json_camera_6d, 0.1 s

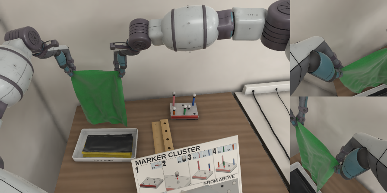R -109 -105 927, -12 79 60, -40 -59 71, 0, tips 22 51 151, 31 69 154, 6 67 153. L -329 -113 926, 27 72 64, -3 67 -74, 0, tips 19 -49 153, 29 -63 155, 6 -60 154. Base. Camera 931, -6 -74 -66
{"right": {"position": [-0.109, -0.105, 0.927], "rotation": [-0.911, 0.151, -0.385, -0.396, -0.589, 0.705], "gripper": 0.000, "thumb": [0.022, 0.051, 0.151], "index": [0.031, 0.069, 0.154], "middle": [0.006, 0.067, 0.153]}, "left": {"position": [-0.329, -0.113, 0.926], "rotation": [0.963, -0.177, -0.202, -0.032, 0.670, -0.742], "gripper": 0.000, "thumb": [0.019, -0.049, 0.153], "index": [0.029, -0.063, 0.155], "middle": [0.006, -0.060, 0.154]}, "base": [0.000, 0.000, 0.000]}

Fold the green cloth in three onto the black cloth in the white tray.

{"right": {"position": [-0.110, -0.106, 0.931], "rotation": [-0.910, 0.151, -0.385, -0.396, -0.589, 0.705], "gripper": 0.000, "thumb": [0.024, 0.069, 0.145], "index": [0.030, 0.056, 0.149], "middle": [0.006, 0.063, 0.151]}, "left": {"position": [-0.329, -0.113, 0.930], "rotation": [0.963, -0.177, -0.201, -0.032, 0.670, -0.742], "gripper": 0.000, "thumb": [0.024, -0.074, 0.144], "index": [0.029, -0.044, 0.147], "middle": [0.007, -0.052, 0.150]}, "base": [0.000, 0.000, 0.000]}
